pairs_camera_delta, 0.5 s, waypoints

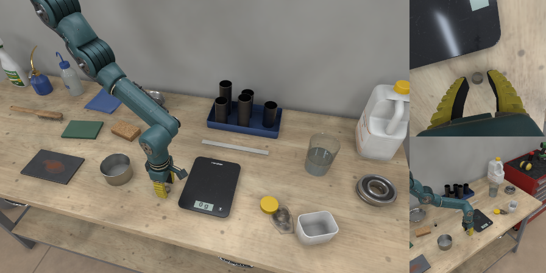R -130 174 965, 5 69 72, -28 70 -66, 43. Base. Camera 824, -5 -69 -72

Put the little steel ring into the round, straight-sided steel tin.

position x=+0 y=+4 z=+5 rotation rx=-0.1 ry=+0.0 rz=-0.1 grip=-31
